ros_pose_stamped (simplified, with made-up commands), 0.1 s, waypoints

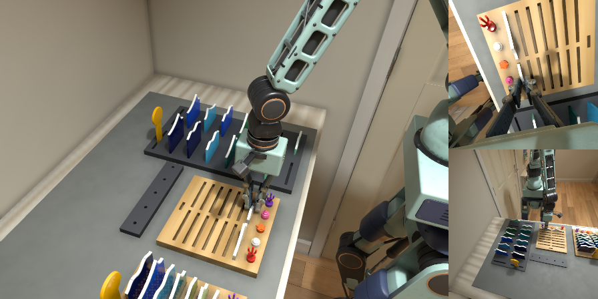R 406 160 60, 0 0 -100, 100 1 0, 12. Base. Camera 308 710 688, 23 -72 -65, -94 -34 4
pose: {position: {x: 0.4059, y: 0.1605, z: 0.0601}, orientation: {x: 0.703, y: 0.711, z: 0.000, w: 0.001}}
gripper: {position: 0.0120}
base: {forward: 0.0000, left: 0.0000, turn_left: 0.000}

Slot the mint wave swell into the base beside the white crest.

pose: {position: {x: 0.4061, y: 0.1512, z: 0.0902}, orientation: {x: 0.702, y: 0.712, z: -0.003, w: 0.000}}
gripper: {position: 0.0112}
base: {forward: 0.0000, left: 0.0001, turn_left: 0.000}
